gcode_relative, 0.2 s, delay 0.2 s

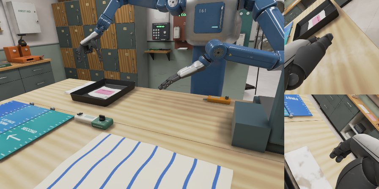R 519 -749 212, 0 0 -100, 50 -87 0, 123, tips 21 -5 177, 33 138 178, 9 138 178, -14 57 93, -30 55 85. L 554 -39 60, 0 -1 -100, -10 100 -1, 42, tips 79 -147 105, 38 -204 137, 7 -218 145, -25 -206 138, -56 -174 120. Camera 1476 151 417, -83 -42 -37, -44 90 -4

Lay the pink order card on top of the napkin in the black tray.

M2
